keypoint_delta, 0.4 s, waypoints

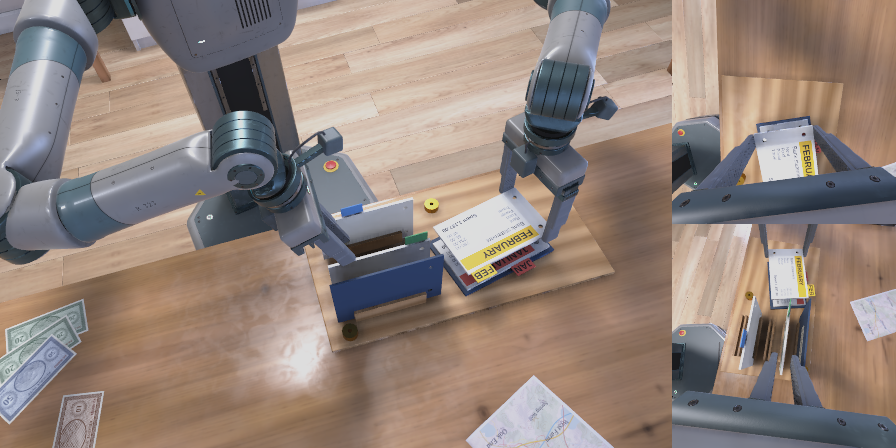R -69 713 470, 34 94 8, 24 0 -97, 24. L 233 798 579, 0 100 0, 44 0 -90, 104. Base. Camera 868, -9 81 58, 99 11 0

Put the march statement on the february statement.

R501543500 L499512499496499509505499491 B500500501
